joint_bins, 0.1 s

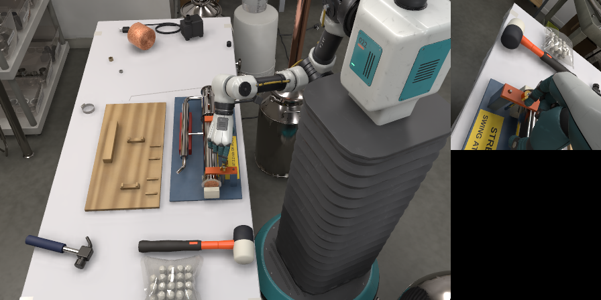R joints -10 18 118 46 -82 -48, 337 -204 855, 0 0 -100, 52 86 0, 31, tips 15 15 124, 14 79 125, 7 43 74, -10 41 66, -21 39 60. Torso joints 442. Base. Camera 678 594 1870, -26 -60 -76, -92 39 0

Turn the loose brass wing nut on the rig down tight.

129 121 128 122 125 126 76 128 128 128 128 128 128 128 128 128 128 128 128 128 128 128 128 128 128 128
